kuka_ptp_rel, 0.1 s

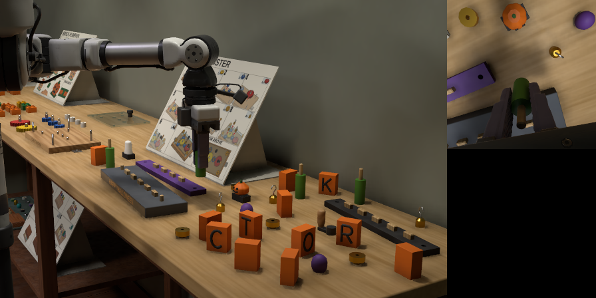R joints -116 85 90 119 94 93 143, 474 357 93, 1 0 -100, 56 -83 0, 20. Torso joints 652. Base. Camera 850 -920 434, -24 94 -23, 97 25 0

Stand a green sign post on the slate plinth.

PTP_REL {A1 0.01, A2 -0.39, A3 -0.27, A4 0.00, A5 0.22, A6 0.42, A7 0.02}
GRIP(0.5)
SET_torso({t1 2.1})
